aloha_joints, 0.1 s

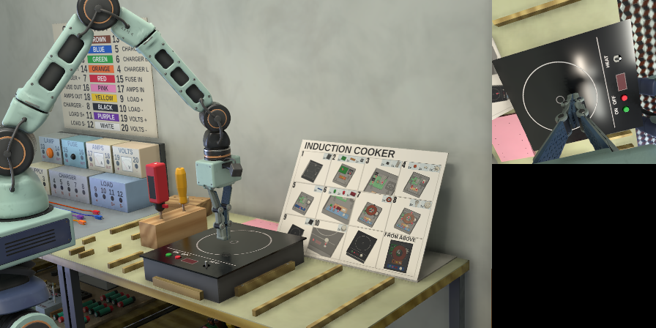R joints 35 32 0 111 0 37 55, 406 -263 100, 0 0 -100, -100 0 0, 0. Torso joints 378. Base. Camera -723 -1419 613, 71 67 -21, 67 -74 -7
[0.611, 0.562, 0.002, 1.935, 0.000, 0.644, 0.963, 0.00, 0.378, 0.000, 0.000, 0.000]

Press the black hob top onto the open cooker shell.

[0.606, 0.584, -0.001, 1.936, -0.002, 0.620, 0.967, 0.00, 0.378, 0.000, 0.000, 0.000]
